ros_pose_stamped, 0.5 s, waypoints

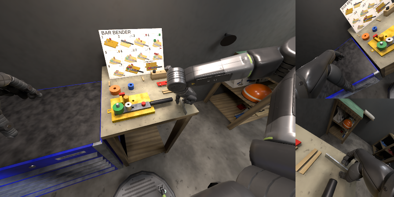R 427 -329 23, 11 -1 -99, -1 -100 1, 26, tips 15 26 125, 24 67 125, 6 67 125, -10 41 66, -21 40 59. L 362 218 222, 0 -1 -100, -100 0 0, 96, tips 15 13 123, 21 -106 124, 4 -106 125, -12 -107 121, -28 -103 103. Base. Head -17 40. Camera 136 -25 434, 64 -23 -73, -29 -96 4
right_pose: {position: {x: 0.4275, y: -0.3290, z: 0.0226}, orientation: {x: 0.999, y: -0.004, z: 0.054, w: 0.003}}
right_gripper: {position: 0.0264}
right_thumb: {thumb_x: 0.0148, thumb_y: 0.0257, thumb_z: 0.1247}
right_index: {index_x: 0.0237, index_y: 0.0671, index_z: 0.1251}
right_middle: {middle_x: 0.0063, middle_y: 0.0672, middle_z: 0.1251}
right_ring: {ring_x: -0.0096, ring_y: 0.0405, ring_z: 0.0656}
right_little: {little_x: -0.0213, little_y: 0.0395, little_z: 0.0594}
left_pose: {position: {x: 0.3622, y: 0.2183, z: 0.2217}, orientation: {x: 0.707, y: -0.707, z: 0.004, w: 0.001}}
left_gripper: {position: 0.0960}
left_thumb: {thumb_x: 0.0146, thumb_y: 0.0125, thumb_z: 0.1227}
left_index: {index_x: 0.0209, index_y: -0.1055, index_z: 0.1242}
left_middle: {middle_x: 0.0037, middle_y: -0.1058, middle_z: 0.1248}
left_ring: {ring_x: -0.0124, ring_y: -0.1068, ring_z: 0.1212}
left_little: {little_x: -0.0277, little_y: -0.1032, little_z: 0.1029}
base: {forward: 0.0000, left: 0.0000, turn_left: 0.000}
head: {pan: -0.300, tilt: 0.700}

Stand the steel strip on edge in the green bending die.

right_pose: {position: {x: 0.3898, y: -0.3217, z: 0.0256}, orientation: {x: 0.997, y: -0.073, z: -0.001, w: -0.002}}
right_gripper: {position: 0.0259}
right_thumb: {thumb_x: 0.0149, thumb_y: 0.0257, thumb_z: 0.1242}
right_index: {index_x: 0.0237, index_y: 0.0672, index_z: 0.1250}
right_middle: {middle_x: 0.0062, middle_y: 0.0666, middle_z: 0.1249}
right_ring: {ring_x: -0.0096, ring_y: 0.0405, ring_z: 0.0657}
right_little: {little_x: -0.0209, little_y: 0.0396, little_z: 0.0587}
left_pose: {position: {x: 0.3622, y: 0.2184, z: 0.2217}, orientation: {x: 0.707, y: -0.707, z: 0.004, w: 0.001}}
left_thumb: {thumb_x: 0.0147, thumb_y: 0.0126, thumb_z: 0.1227}
left_index: {index_x: 0.0209, index_y: -0.1057, index_z: 0.1241}
left_middle: {middle_x: 0.0037, middle_y: -0.1059, middle_z: 0.1248}
left_ring: {ring_x: -0.0124, ring_y: -0.1061, ring_z: 0.1216}
left_little: {little_x: -0.0280, little_y: -0.1044, little_z: 0.1019}
